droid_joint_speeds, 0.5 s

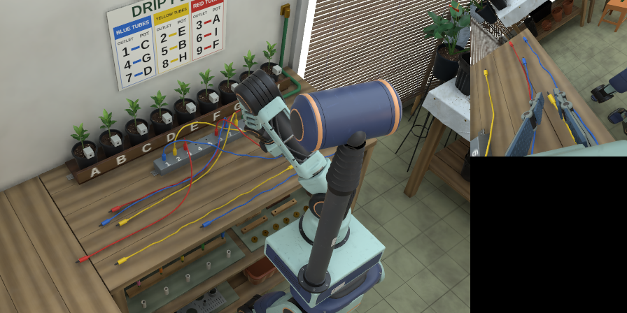R joints -29 40 -38 127 -29 25 -46, 384 -186 78, -8 -58 -81, -95 29 -12, 26. Torso joints 368. Base. Camera -536 780 1486, 54 -41 -73, -58 -82 4

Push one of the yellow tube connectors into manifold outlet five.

[-0.40, 0.37, -0.21, 0.12, -0.35, -0.27, 0.12, 0.81, 0.000, 0.000, 0.000, 0.000]
